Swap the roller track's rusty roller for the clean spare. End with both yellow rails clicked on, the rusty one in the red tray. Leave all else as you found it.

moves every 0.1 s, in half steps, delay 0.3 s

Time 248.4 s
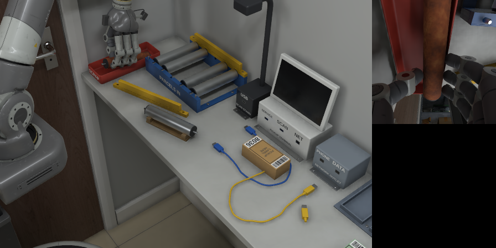C542 R442727589483597481560495420032t500470675i530526678m500526678r470525678e422608523

R527458447524528485500t500497500i500503500m500503500r500504500
R530476433529534481500t500498501m500502500r500503500
R533492432531536480500t500497501i500503500m500503500r500503500
R533500431531538480500m500502500
R535502428527540479500t500497500i500503500m500503500r500503500
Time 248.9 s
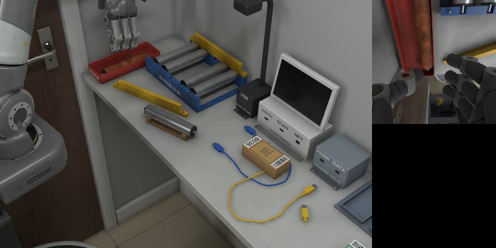C542 R445709582489599494549500413036t500469675i530529678m500529678r470528678e414595507

R538504422522542483500
R542506419518546488500
R549510413509548495500
R549514413500550502500
R548516419491548511500
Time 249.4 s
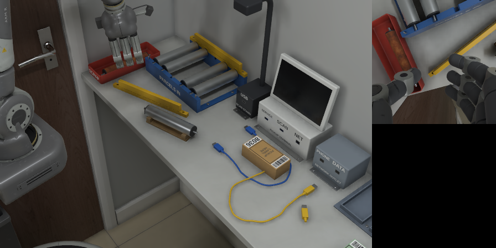C542 R456708563511597521516519403043t500466676i530532678m500532678r470532678e401585482

R548518423484544518500
R547520427479542524500
R545520431477542525500
R540516436479536524500
R535514448483530520500
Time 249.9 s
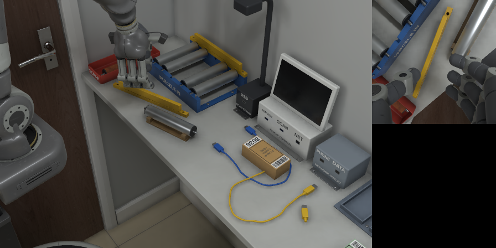C542 R470713537513599511466514407045t500465676i530533678m500533678r470533678e403585479

R520508470491518511500
R505504491
hold
hold
R502526502
